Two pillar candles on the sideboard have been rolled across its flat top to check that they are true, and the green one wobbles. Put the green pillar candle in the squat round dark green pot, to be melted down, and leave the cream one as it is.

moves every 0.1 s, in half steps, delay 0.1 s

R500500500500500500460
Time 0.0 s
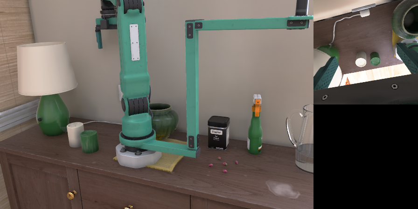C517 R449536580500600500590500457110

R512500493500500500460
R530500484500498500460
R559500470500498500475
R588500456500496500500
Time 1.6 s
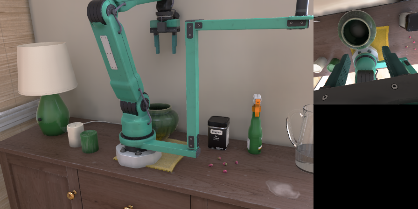C517 R511540549500600500593500463060

R622524438
R624526439500496500500
R622528438500496500500
R624530439501496498500
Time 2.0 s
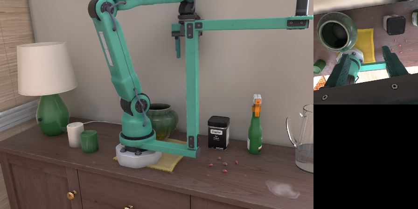C517 R532544538500600500594500466060

R624532439501494498500
R624536439
R621538440500496500500
R621542440500496500500
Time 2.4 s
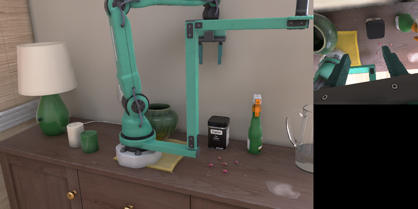C517 R553550528500600500595500469060

R620546441501496498500
R617552442501496498500
R616556443501496498500
R609564446501496498500
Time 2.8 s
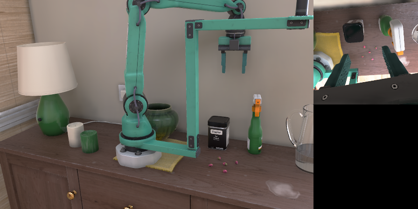C517 R572558518499600500596500471060

R598566453501496498500
R575558464
R551544474
R528526488500498500500
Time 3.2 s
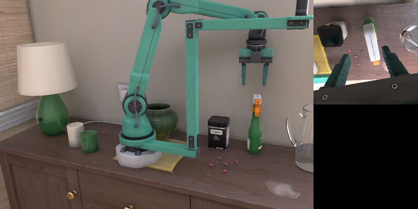C517 R588568510500600500596500473060

hold
hold
hold
R502524511501500498490
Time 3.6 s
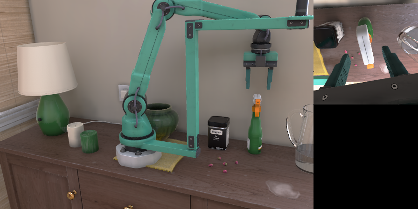C517 R590570509499600500596500473060

R505548518
R505570518500500500500
R502574511
R501562506
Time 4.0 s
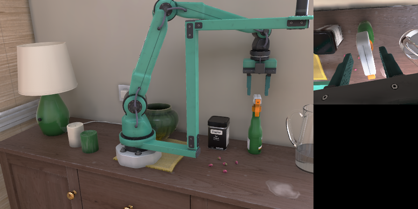C517 R591578511500600500596500473050

R499544502
R500524500
hold
hold
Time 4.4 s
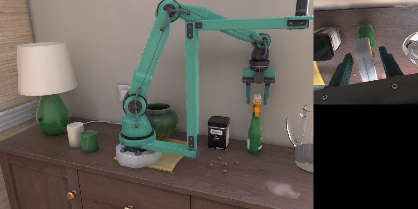C517 R591585512500600500596500473050

R500500500500500500460
R500500500500500500460
R500500500500500500460
R500500500500500500460
R500500500500500500476
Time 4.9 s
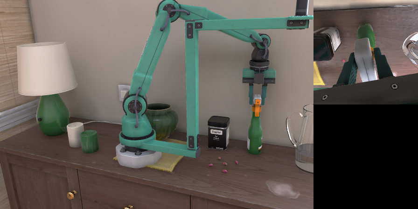C517 R591586512500600500596500473024

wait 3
R500496500500508500500
R503494499500520500500
R503492499500540500500
R504490498500554500500
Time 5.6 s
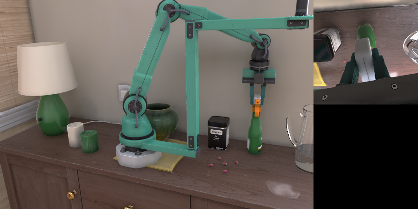C517 R591586512500600500595500469024

R504490498500566500500
R505490496500572500500
R505492496500576500500
R503494495500578500500
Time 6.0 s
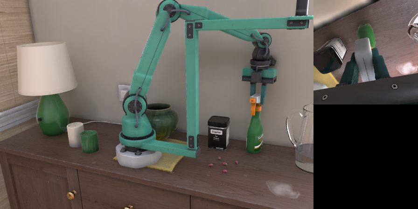C517 R591585511500600500578500438024

R503494495500578500500
R503496495500576500500
R502498497500574500500
R501500496500570500500
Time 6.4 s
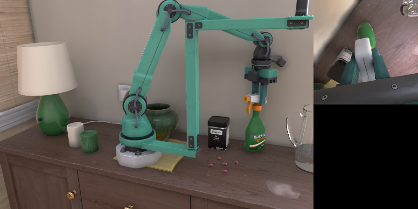C517 R592584510500600500542500409024

R501502496500556500500
R499506497500542500512
hold
R500502500500510500500
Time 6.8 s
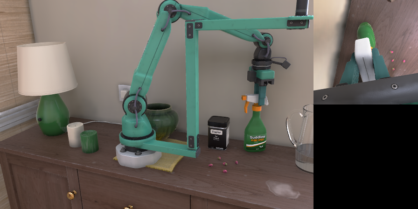C517 R592585510500600500508500400024

hold
hold
hold
hold
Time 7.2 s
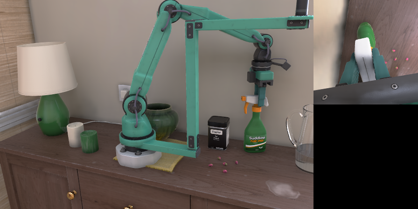C517 R592585510500600500503500400034

hold
R498502499501500498500
R500502500500500490500
R503502499501500477500
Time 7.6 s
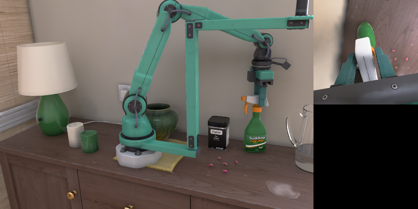C517 R592585510500600500503500400036

R507498500501500460500
R507496500502500443500
R509492501503500432500
R507492500504500427500
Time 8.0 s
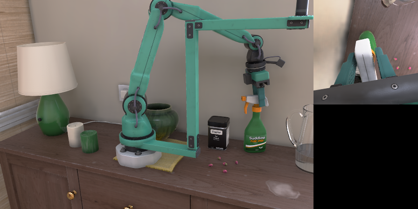C517 R593585510521598501503500400036

R507490500504500427500
R507490500502500429500
R507488500503500432500
R507490500502500433500
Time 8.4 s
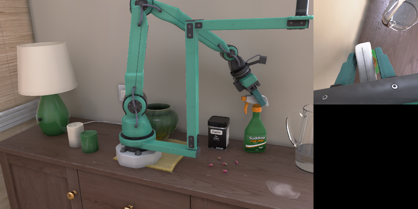C517 R595584510559581502503500400036

R504490501503500439500
R503492499501500450500
R503492499501500462500
hold
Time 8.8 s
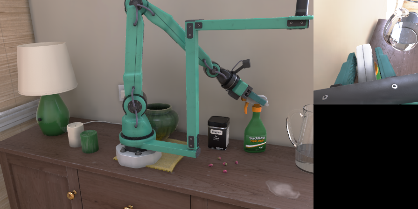C517 R595583510584554503503500400036

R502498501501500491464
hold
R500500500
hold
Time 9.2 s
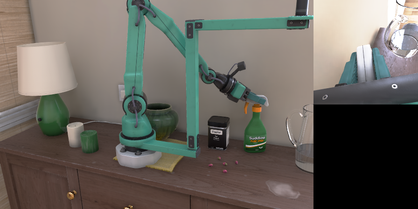C517 R595582510589546503503500400024

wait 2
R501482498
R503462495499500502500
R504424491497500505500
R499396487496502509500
